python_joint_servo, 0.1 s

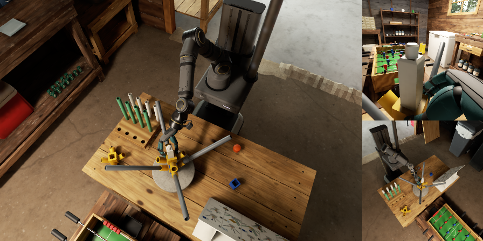R joints 51 34 65 101 89 -28 -54, 635 20 982, 49 45 -75, 71 -71 3, 39, tips 14 12 105, 18 65 106, 3 64 107. Torso joints 477. Base. Camera 927 273 1918, -42 -27 -87, -49 87 -3
arm.servo_j([0.889, 0.598, 1.140, 1.763, 1.558, -0.490, -0.944])
arm.gripper.move(0.039)
arm.move_thumb(0.014, 0.012, 0.105)
arm.move_index(0.018, 0.065, 0.106)
arm.move_middle(0.003, 0.064, 0.107)
torso.move(0.477)
base.move(0.000, 0.000, 0.000)

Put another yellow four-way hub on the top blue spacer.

arm.servo_j([0.863, 0.611, 1.101, 1.781, 1.479, -0.476, -0.863])
arm.gripper.move(0.024)
arm.move_thumb(0.014, 0.025, 0.104)
arm.move_index(0.018, 0.059, 0.105)
arm.move_middle(0.003, 0.056, 0.105)
